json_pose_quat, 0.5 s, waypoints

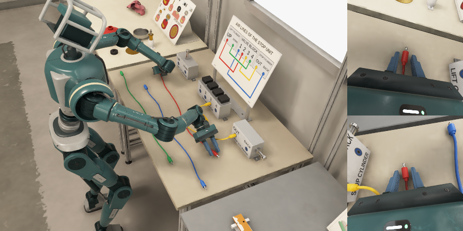R 548 -397 17, 16 -77 -62, -98 -21 0, 31. L 538 334 15, -3 78 -62, 100 4 0, 31. Base. Camera -78 -1340 1258, 30 68 -67, 92 -39 1
{"right": {"position": [0.548, -0.397, 0.017], "rotation": [0.273, 0.699, -0.567, 0.339], "gripper": 0.031}, "left": {"position": [0.538, 0.334, 0.015], "rotation": [0.313, -0.624, -0.650, -0.301], "gripper": 0.031}, "base": [0.000, 0.000, 0.000]}

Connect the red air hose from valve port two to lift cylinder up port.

{"right": {"rotation": [0.272, 0.701, -0.565, 0.340], "gripper": 0.000}, "left": {"position": [0.537, 0.335, 0.015], "rotation": [0.312, -0.624, -0.650, -0.301], "gripper": 0.000}}
